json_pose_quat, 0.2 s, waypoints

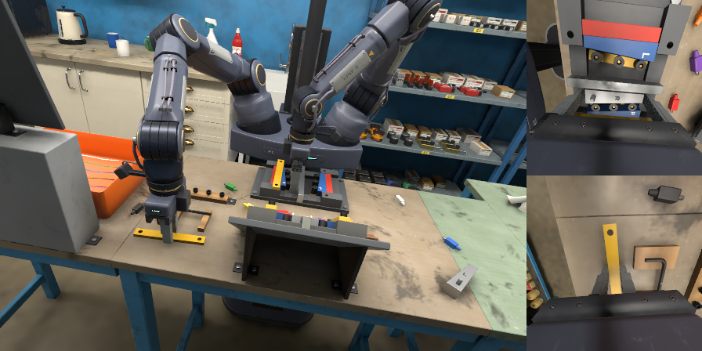R 621 -250 15, 0 0 -100, -100 -6 0, 20. L 346 8 38, 0 0 -100, 100 1 0, 108. Base. Camera 1085 -26 487, -85 -6 -52, -14 99 10
{"right": {"position": [0.621, -0.250, 0.015], "rotation": [0.002, -0.729, 0.684, 0.001], "gripper": 0.020}, "left": {"position": [0.346, 0.008, 0.038], "rotation": [0.002, -0.704, -0.710, 0.001], "gripper": 0.108}, "base": [0.000, 0.000, 0.000]}

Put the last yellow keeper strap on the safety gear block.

{"right": {"position": [0.622, -0.251, 0.040], "rotation": [0.000, -0.728, 0.686, 0.002], "gripper": 0.000}, "left": {"position": [0.347, 0.008, 0.061], "rotation": [0.001, -0.702, -0.712, -0.001]}, "base": [0.000, 0.001, 0.000]}
